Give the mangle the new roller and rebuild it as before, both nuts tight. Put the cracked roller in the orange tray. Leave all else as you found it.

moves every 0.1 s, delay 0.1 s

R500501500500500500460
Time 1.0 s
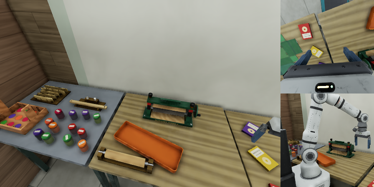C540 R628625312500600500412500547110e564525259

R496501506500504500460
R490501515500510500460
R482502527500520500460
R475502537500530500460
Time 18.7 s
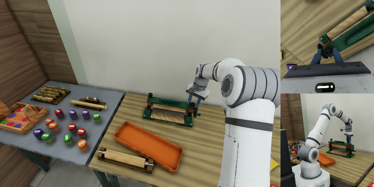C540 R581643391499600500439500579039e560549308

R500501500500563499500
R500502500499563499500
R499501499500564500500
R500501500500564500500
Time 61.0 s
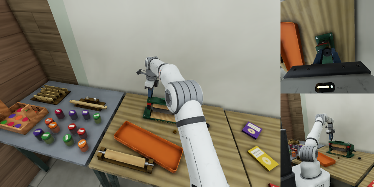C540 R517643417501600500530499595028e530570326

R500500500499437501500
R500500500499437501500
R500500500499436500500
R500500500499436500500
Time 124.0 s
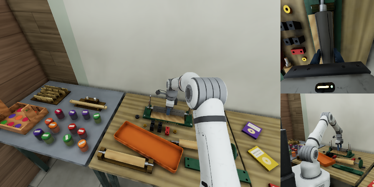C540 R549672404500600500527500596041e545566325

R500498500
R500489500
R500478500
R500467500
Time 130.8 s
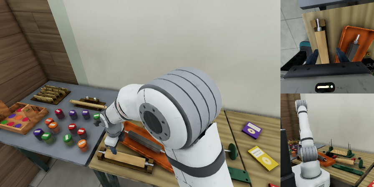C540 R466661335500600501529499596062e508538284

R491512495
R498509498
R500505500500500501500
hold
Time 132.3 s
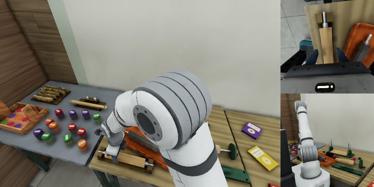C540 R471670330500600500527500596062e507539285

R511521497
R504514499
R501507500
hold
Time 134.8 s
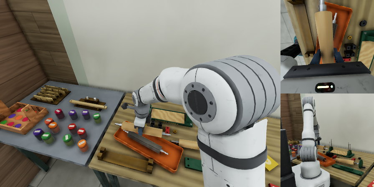C540 R502649354500600500527501596041e527534286

R536485541
R537486541
R537486541
R537487541
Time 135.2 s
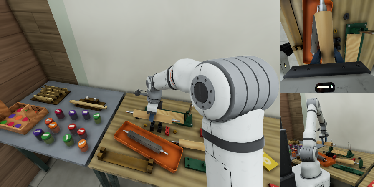C540 R517643371500600500527501596041e533537293

R536487541
R536488542
R537489542
R536493540
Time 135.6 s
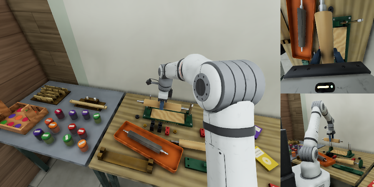C540 R533638387500600500527501596041e539543303

R534497537
R527503529
R516510518
R506511507
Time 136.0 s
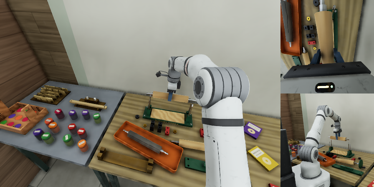C540 R547637402500600500527501596041e544552313

hold
R500500499
hold
hold
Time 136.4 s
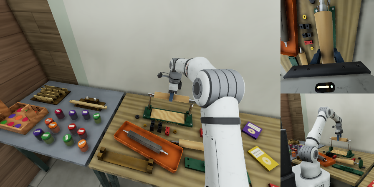C540 R549640404500600500527500596041e545554315

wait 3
R500509500
R500519500
R500529500
R500532500
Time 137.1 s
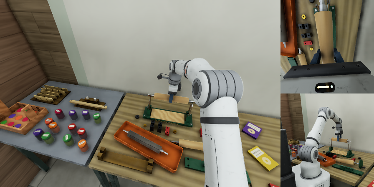C540 R549644404500600500527500596041e545556317

R500535499
R500536499
R500535499
R500532499
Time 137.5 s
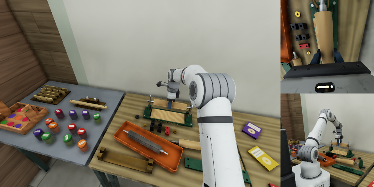C540 R549658404500600500527500596041e545560320

R499524499
R499517499
R500512499
R500510500
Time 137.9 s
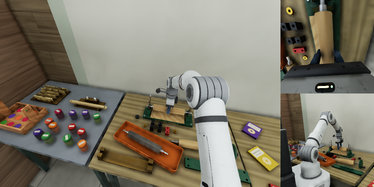C540 R549669404500600500527500596041e545565324

R500506500
hold
hold
R500499500
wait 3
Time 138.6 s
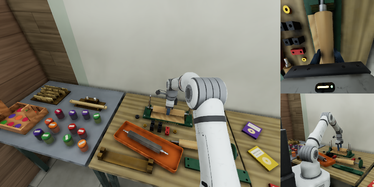C540 R549672404500600500527500596041e545566325

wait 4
R500501500500500500531
hold
hold
R500501499
hold
hold
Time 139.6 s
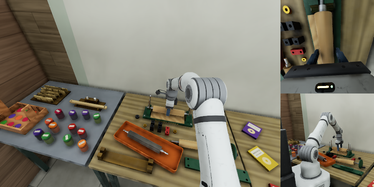C540 R549672404500600500527500596062e545566325

R500501500
hold
R500498500
R500490500
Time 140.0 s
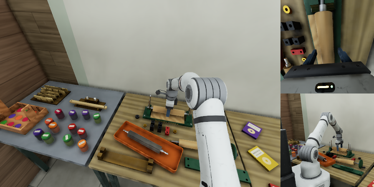C540 R549672404500600500527500596072e545566325

R500479500
R498468498
R493464494
R482470486
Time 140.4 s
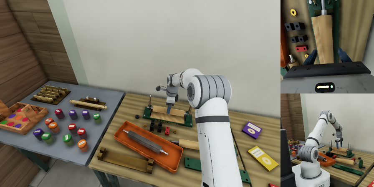C540 R548662404500600500527500596072e545562322

R471482476
R462498469500500500500
R459511466
R459520466
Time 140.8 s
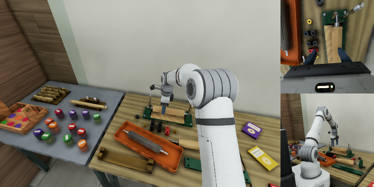C540 R536656394500600500527500596072e540553315

R462524468
R469524474
R478523482
R488519491
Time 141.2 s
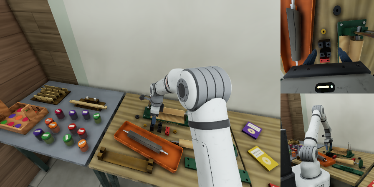C540 R521665383500600500527500596072e533550311

R496513497
R500506500
hold
R500501500
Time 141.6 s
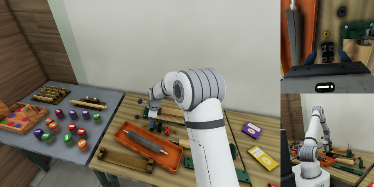C540 R519669381500600500527500596072e531552312

hold
R500502500
R500508500
R500514501
R500519500
R500518500
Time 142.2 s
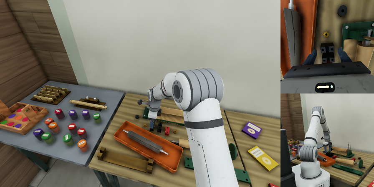C540 R519672382500600500527500596072e530553313

R500514500
R500509500
hold
hold
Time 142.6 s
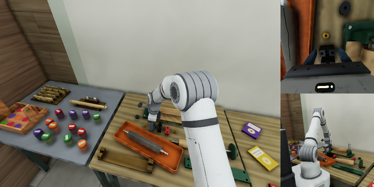C540 R519678382500600500527500596072e530556316

R500501500500500500469
hold
hold
hold
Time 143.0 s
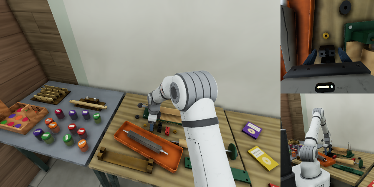C540 R519678382500600500527500596068e530556316

hold
hold
hold
R500493500
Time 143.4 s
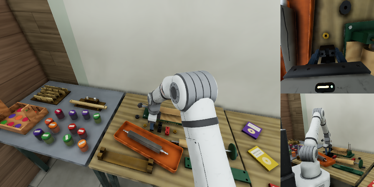C540 R519678382500600500527500596052e530556316

R500482500
R500467503
R499455507
R499448513
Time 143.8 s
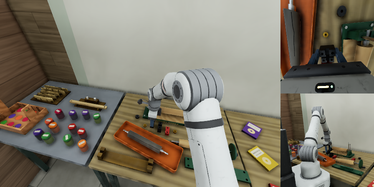C540 R519668383500600500527500596052e531553313

R498448519
R497451526
R496453532
R495457536
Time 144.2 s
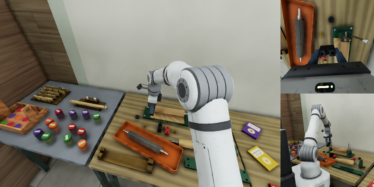C540 R518647391500600500527500596052e532548309

R495461540
R495469540
R496478537
R497492527
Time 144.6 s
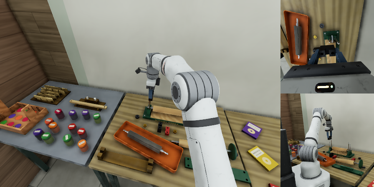C540 R517631407500600499527501596052e531556316

R498507515
R499512506
R500508502
hold
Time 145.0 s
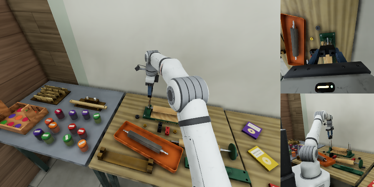C540 R516633413500600500527500596052e530564322

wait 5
R500502499
R500503499
R500505499
R500506500
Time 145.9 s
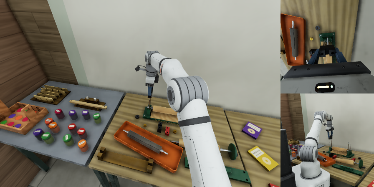C540 R516633413500600500527500596052e530564322

R500507500
R500507500
R500507499
R500507500
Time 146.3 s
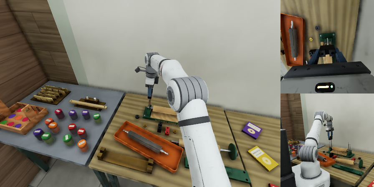C540 R516635413500600500527500596052e530564322

R500507500
R500507500
R500507499
R500507499
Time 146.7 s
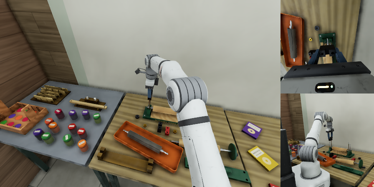C540 R516638413500600500527500596052e530565323

R500508500500499500500
R500501500500500500500
R500501500499500500500
hold
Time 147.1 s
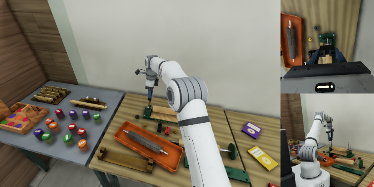C540 R516638413500600501527499596052e530564323

hold
hold
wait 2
R499501500
hold
